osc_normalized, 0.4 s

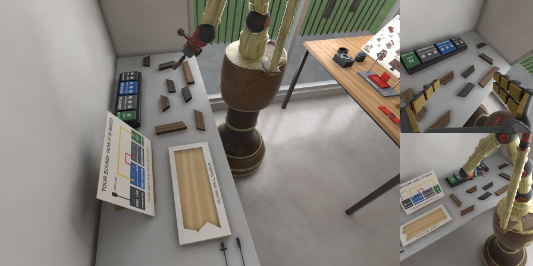R 462 102 332, 38 -57 -73, -59 -75 28, 131. Base. Camera 528 1132 960, -11 -63 -77, -99 16 0

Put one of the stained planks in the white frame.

[0.506, -0.201, -0.034, -0.015, -0.090, -0.213, -0.20, 0.000, 0.000, 0.000]
